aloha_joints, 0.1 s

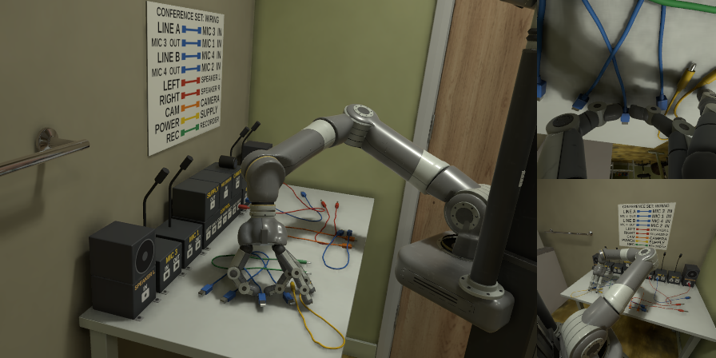R joints -6 66 82 104 -73 76 -158, 259 500 16, -31 16 -94, -55 -84 4, 8, tips 0 -18 158, 30 116 164, 0 13 160, -30 99 175. Torso joints 562. Camera -430 1059 574, 74 -60 -30, -61 -79 7
[-0.097, 1.157, 1.433, 1.815, -1.280, 1.323, -2.749, 0.05, 0.000, -0.018, 0.158, 0.030, 0.116, 0.164, 0.000, 0.013, 0.160, -0.030, 0.099, 0.175, 0.562]

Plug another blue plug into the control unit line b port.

[-0.110, 1.144, 1.443, 1.770, -1.245, 1.388, -2.718, 0.00, 0.000, -0.014, 0.156, 0.030, 0.108, 0.169, 0.000, 0.006, 0.157, -0.030, 0.096, 0.176, 0.563]
